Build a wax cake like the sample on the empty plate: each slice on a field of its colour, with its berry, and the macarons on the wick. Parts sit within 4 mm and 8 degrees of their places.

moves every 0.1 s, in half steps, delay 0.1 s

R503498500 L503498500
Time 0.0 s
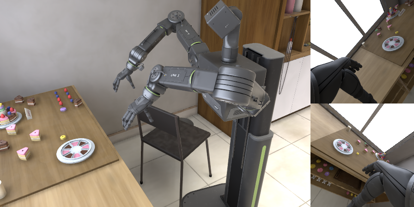C530 R452660567500600500404500472081t513490603i518589604m503590605r489590602l476588586e527586618 L480640452500600500596500528080t513510603i518411604m503410605r489410602l476412586e550580401

R510500507500496500500t500506501i500494501m500494500r500494500l500496502
R524502519500492500500t500511501i500489501m500488500r500488500l500491504
R542518538501484499500t500508501i500492501m500488500r500489500
R558542555501476499500t500505500i500496500m500495500r500496500e552500519
R569566569501472499500r500497500l500498501
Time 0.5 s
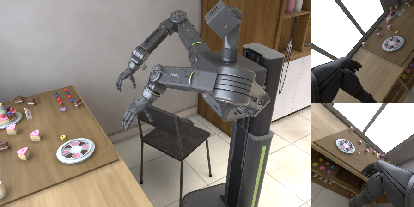C530 R458663572501600500407501465067t513499605i518579606m503578605r490579602l476579590e533586621 L480639452500600500596500528080t513510603i518411604m503410605r489410602l476412586e550580401

R573580574501470499500t500515501i500492501m500498500
R575588575503470497500t500502500i500498500m500498500r500498500 L501500499
R576592577504470496500t500512500i500495500m500496500
R576592577504470496500t500495499i500502499m500499500l501498501
R576592574503468497500m500501500
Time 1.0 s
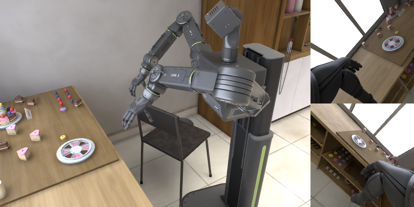C530 R472680587502600501415502447054t513509605i518574606m503576605r490577602l476578590e541588624 L480640452500600500596500528080t513510603i518411604m503410605r489410602l476412586e550580401

R575590572502468496500m500501500l501499500
R574588568503468497500m500501500l500501500
R565578559503472497500 L503500497
R556568549503476497500l500501500
R540552536503482497500
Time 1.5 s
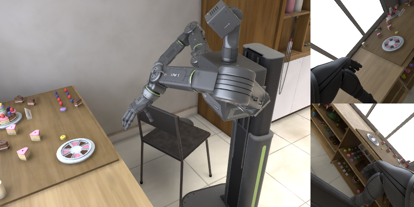C530 R488700603503600503430504429061t513502604i518576605m503577605r490577602l477578590e555607632 L480640452500600500596500528080t513510603i518411604m503410605r489410602l476412586e550580401

R525538523
R514522512
hold
hold
hold
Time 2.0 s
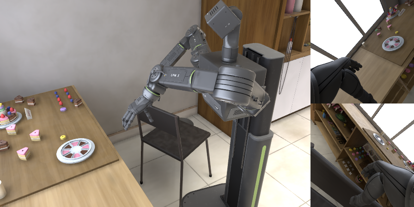C530 R491705606504600504433505426062t513502604i518576605m503577605r490577602l477578591e556610632 L480640452500600500596500528080t513510603i518411604m503410605r489410602l476412586e550580401

R501498499
hold
hold
R503496497
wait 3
R503500500t500501500i500499500m500499500
R501512499t500506500i500494500m500495500r500495500l500495501
R501528499
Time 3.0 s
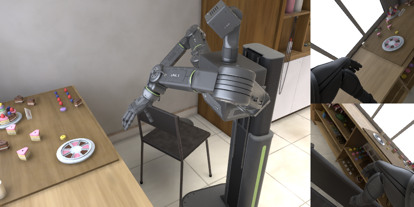C530 R491705606504600504433505426061t513503604i518576605m503576605r490577602l477578591e556610632 L480640452500600500596500528080t513510603i518411604m503410605r489410602l476412586e550580401

R501544499t500505500i500495500m500495500r500495500
R501554499t500505500m500499500r500497500l500498500
R501554499t501515499i500492500m500496500
R500548497t500505500i500497500m500498500
R501534499t500497500i500501500m500499500
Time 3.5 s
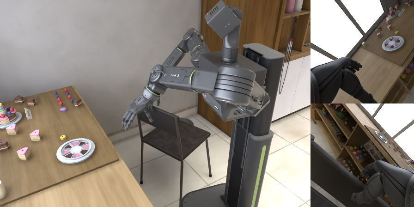C530 R491715606504600504433505426040t513515604i518567605m503570605r490571602l477572592e551616633 L480640452500600500596500528080t513510603i518411604m503410605r489410602l476412586e550580401

R504522499
hold
hold
hold
R501498499t500503500i500497500m500497500r500497500l500497500
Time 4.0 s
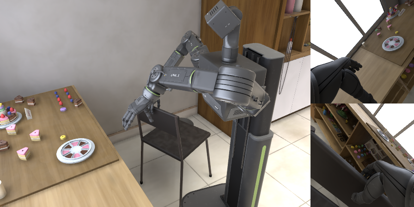C530 R491719605504600504433505426048t513510604i518570605m503570605r490571602l477572592e549618633 L480640452500600500596500528080t513510603i518411604m503410605r489410602l476412586e550580401

Rt500509500i500491500m500491500r500492500l500492500
Rt500512500i500488500m500488500r500488500l500488500
Rt500511500i500488500m500488500r500488500l500488500
Rt500510500i500488500m500488500r500488500l500488500
Rt500510500i500494500m500494500l500495500
Rt500504500i500494500m500494500r500494500l500495500
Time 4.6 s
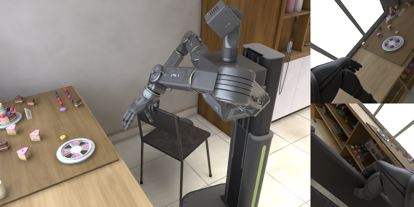C530 R491719605504600504433505426018t513523605i518554606m503554606r490554603l477555592e549618633 L480640452500600500596500528080t513510603i518411604m503410605r489410602l476412586e550580401

Rt500504499i500496499m500498499r500498499l500495500
Rt502517493i499490496m500495497r500496499
Rt503529487i499485494m500492496r500495498l501498499
Rt504531485i499485493m500492496l501497499
Rt504531485i500483493m501490496
Rt504530486r501495498l500498500
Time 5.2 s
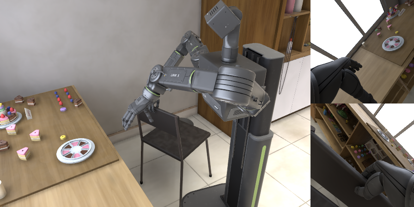C530 R491720605504600504434505425014t513525604i517552605m503552605r489553602l477553592e549618633 L480640452500600500596500528080t513510603i518411604m503410605r489410602l476412586e550580401

hold
Rt503530486l500497499
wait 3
R506498500
hold
R506498503l501498500
R507498504
hold
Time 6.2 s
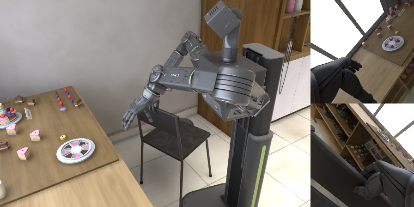C530 R490720605504600504434505425014t513525604i520551605m504552605r490553602l477553592e549618633 L480640452500600500596500528080t513510603i518411604m503410605r489410602l476412586e550580401

R510498504
hold
R511498506
R510498507t503529487i496481493
R511498509
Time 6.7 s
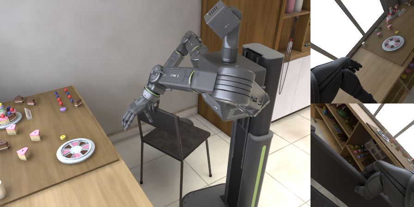C530 R491719606503600504434505425014t514526604i520552605m504553606r490553602l478554592e550618633 L479640452500600500596500528080t513510603i518411604m503410605r489410602l476412586e550580401

R511500509
R511500509
R510500510
R510500510
R510502510
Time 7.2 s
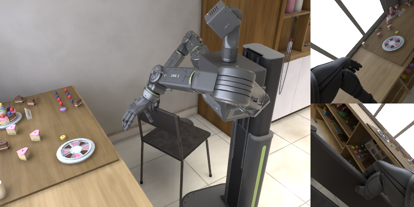C530 R491719606503600504434505425014t513527604i515553606m504554606r489554603l477554592e551618633 L480640452500600500596500528080t513510603i518411604m503410605r489410602l476412586e550580401

R510502510
R511502512
hold
R511504512
R511504512t503527488i502480492m500488495l501496499
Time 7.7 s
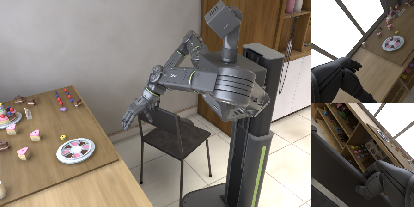C530 R492719607503600504434505425014t513527604i515553606m504554606r489554603l477554592e552618633 L480640452500600500596500528080t513510603i518411604m503410605r489410602l476412586e550580401

R512504513
hold
R514506512
hold
Rt503528487i497481492r500495498l500497499
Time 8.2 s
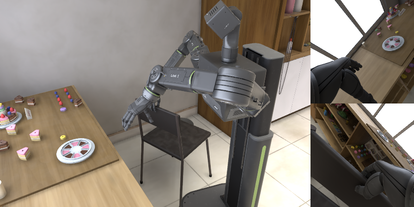C530 R492719607503600504434505425014t513527604i520553606m504554606r490554603l477554592e553618633 L480640452500600500596500528080t513510603i518411604m503410605r489410602l476412586e550580401

R513506510
hold
Rl500498500
hold
R510508507
R507510504
R504510502
R503510500
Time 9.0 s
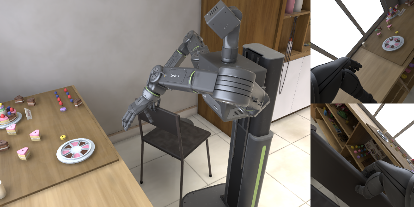C530 R492719607503600504434505425014t513528604i520554606m504554606r489555602l477555592e552618633 L480640452500600500596500528080t513510603i518411604m503410605r489410602l476412586e550580401

R503510500
R503510500
R504508502t501515495i498490497m500494498r500498499l500499500
Rt501500500i500499500m500499500r500499500l500499500
Rt500499500i500501500m500501500r500501500l500501500
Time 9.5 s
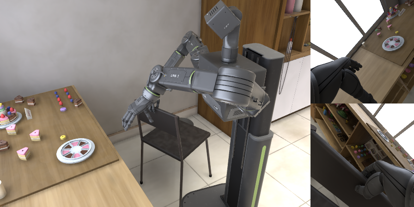C530 R491720606503600504434505425015t513527604i519555606m504556606r489556602l477556592e550619633 L480640452500600500596500528080t513510603i518411604m503410605r489410602l476412586e550580401

Rt500498500i501501500m500501500r500501500l500501500
Rt500497500i500500499m500501499r500501500l500502500
R507504504t500496500i500500499m500500499r500501499l500501500
Rt500491501i499505499m500505499r501506499l500505500
R506502503t500487501i499510499m500511499r501511499l500510499 L503498500
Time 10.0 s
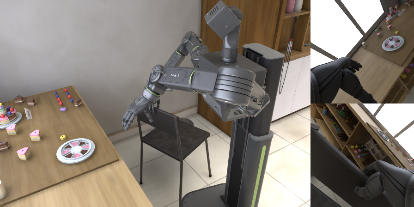C530 R491720606503600504434505425026t513523604i520561606m504562606r489562602l477562592e550619633 L480640452500600500596500528080t513510603i518411604m503410605r489410602l476412586e550580401

Rt500486501i498513498m500514498r501515499l499515499
Ri498509499m500510499r500509500l500510499
Ri498503500m500502500r500501500l500503500
Ri499499501m500497501
Rl500498500
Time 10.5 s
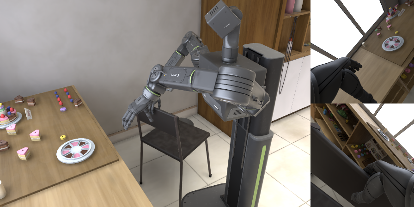C530 R492721607504600504433505426051t513509605i517572605m503572605r490572602l477574592e550619633 L480640452500600500596500528080t513510603i518411604m503410605r489410602l476412586e550580401

Ri500498500
hold
hold
R497478494 L507506490501506501500t500495501i500505501m500506500r500506500l500504502
R493454490 L510512479501512501500t500489501i500511501m500511500r500511500l500508504
R490420487 L519526462504524502500t500489501i500513501m500512500r500512500l500508504
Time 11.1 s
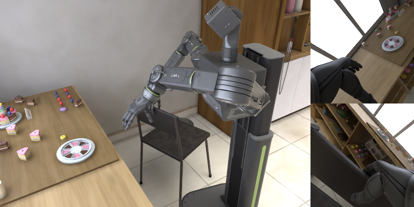C530 R491718606504600504433505426049t513508605i517570605m503571606r490571602l477573591e551617633 L480640451500600500597500525076t513505604i518417605m503416605r490416602l476416588e552581399

R486400486499502501500 L527536447507532502500i500506500m500502500r500506500
R464398474497506503500 L531546437508540500500t500487501i500505501m500503500r500505500l501505502
R437414458496512504500 L533548433508542500500t500499500i500501500m500502500r500502500l500499500
R412438443496514504500 L531550431508544500500t500498500i500503500m500505500r500504500l500503501
R397456433494516506500e428500494 L530550433508544500500i500501499m500504500
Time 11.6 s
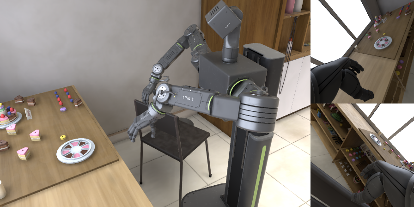C530 R481699600502600502429503429049t513508605i517570605m503571606r490571602l477573591e551609632 L486649439500600506600500497058t513495605i518425606m503423605r490424602l477421590e565596386

R393466428493516507500e421514493 L530550433508544500500t500487499i500504500m500504500e570578463
R391470427493518507500e422530491 L531550431507544499500t502468494i500514499m500508499
R393470426494518508500e427548490 L533550430507544499500t500498500i500502500m500502500
R393466428494520508500e437564492 L531550431507546499500t500512500i500496500m500499500
R394456430496520510500 L531548434507546499500
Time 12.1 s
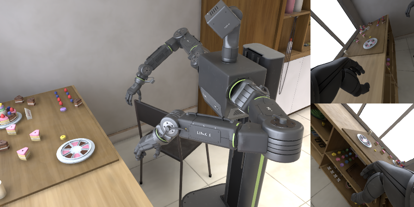C530 R458692584498600498421497439049t513508605i517570605m503571606r490571602l477573591e535616630 L492661424504599511594500465042t513485604i518431606m503429605r490426602l476424591e579611380

R397444436494520511500 L531548434506546497500m500498500
R402428439494520511500 L531548434506546497500
R412416443494522511500 L530550433504544496500
R426400452496522510500 L528548437504542496500
R437390461496520510500 L527544441504540496500
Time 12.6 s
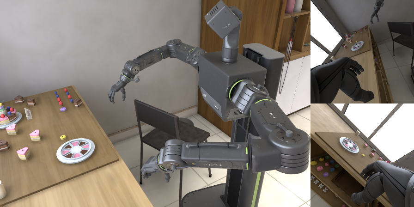C530 R437677571491599495413490452049t513508605i517570605m503571606r490571602l477573591e523628626 L498671410511598514577500436055t513495604i518427606m503427605r490426602l476424591e583617379

R453384471496518510500 L524536450504534496500
R464386479497516508500 L519528459503528497500
R478398488498514507500 L513520473501520499500
R487414493497510506500 L509514483499514499500
R494440497498506504500 L506506492
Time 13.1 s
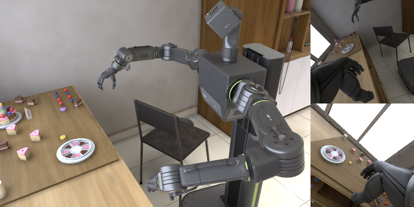C530 R428654566485599494409484462049t513508605i517570605m503571606r490571602l477573591e515630622 L502678402515598514563501422055t513495604i518427606m503427605r490426602l476424591e580619379

R497460500500504503500
R500480500 L503498500500500500500
hold
hold
hold
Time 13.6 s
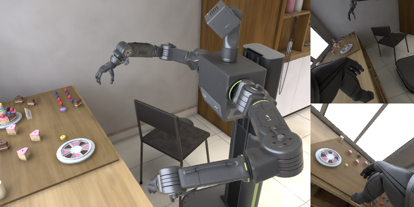C530 R428649566484599494408483464049t513508605i517570605m503571606r490571602l477573591e514630621 L502678401516598513562500422055t513495604i518427606m503427605r490426602l476424591e580619379

hold
hold
hold
R503500503 L503498500
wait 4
B499499496
B498498490
B496497481
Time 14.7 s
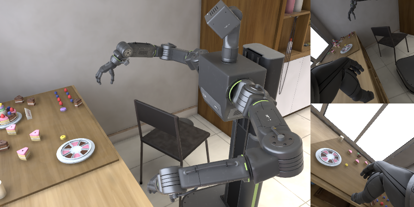C530 R428650567484599495408483465049t513508605i517570605m503571606r490571602l477573591e516630622 L502678402516598513562500421055t513495604i518427606m503427605r490426602l476424591e578619379

B494496474
L503498503 B492494466
B490493459
B489492452
B487492445
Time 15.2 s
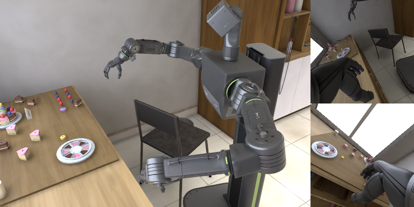C530 R439649589483599496405483476049t513508605i517570605m503571606r490571602l477573591e534630635 L493678416518598511552500415055t513495604i518427606m503427605r490426602l476424591e565619385

B486491439
B485490434
B484489429
B482488425
B481487421
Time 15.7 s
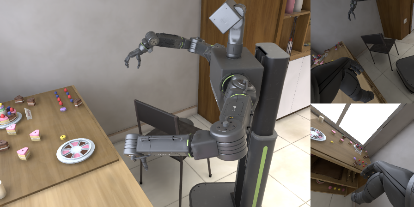C530 R467650628483599500401483499049t513508605i517570605m503571606r490571602l477573591e572630651 L480678447520598507531500405055t513495604i518427606m503427605r490426602l476424591e542619401

B481487418
B480487415
B479487414
B479487413
B480487412
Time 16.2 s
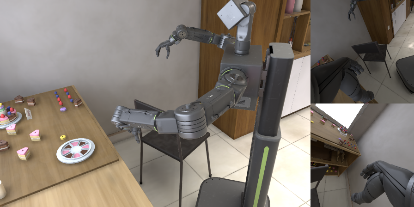C530 R517650667484599505406483528049t513508605i517570605m503571606r490571602l477573591e624630657 L474678491521598500501500400055t513495604i518427606m503427605r490426602l476424591e520619429

B480487413
B480487414
B480487416
B481487419
B481488423
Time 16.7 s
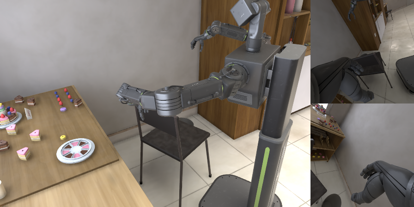C530 R577650690486599510419483556049t513508605i517570605m503571606r490571602l477573591e676630648 L483678536520598494470500405055t513495604i518427606m503427605r490426602l476424591e507619462

B482489427
B484489431
B486490436
B487491441
B488492448
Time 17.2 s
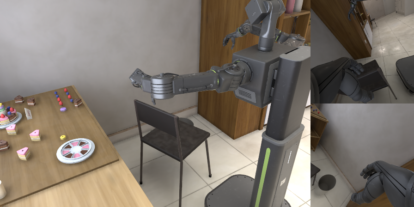C530 R630650694489599513435483574049t513508605i517570605m503571606r490571602l477573591e713630629 L499678568518598489447500415055t513495604i518427606m503427605r490426602l476424591e504619490

B489492455
B491493462
B493495469
B495497476
B496498484
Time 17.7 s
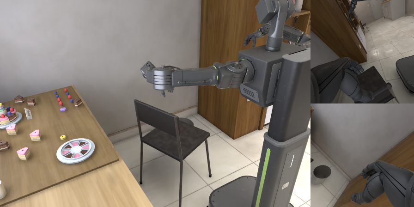C530 R660650690491599515447483583049t513508605i517570605m503571606r490571602l477573591e731630615 L513678585516598487435500424055t513495604i518427606m503427605r490426602l476424591e505619505

R497498497 B498498492
hold
hold
hold
hold
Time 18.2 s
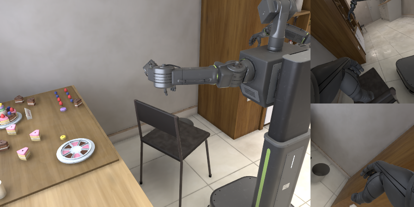C530 R664650689492599515449483584049t513508605i517570605m503571606r490571602l477573591e733630614 L515678587516598486434500425055t513495604i518427606m503427605r490426602l476424591e506619507

hold
hold
hold
L500518494
L497542489500498500500
L496576482
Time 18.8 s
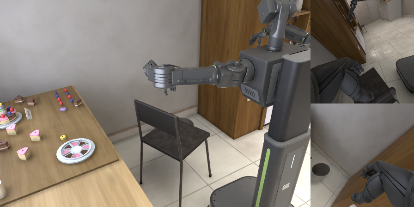C530 R664650689492599515449483584049t513508605i517570605m503571606r490571602l477573591e733630614 L514679587516598486434500425055t513495604i518427606m503427605r490426602l476424591e506619507

L493600476500496500500
L493604476500496500500
L493592479
L496568484
L497544489
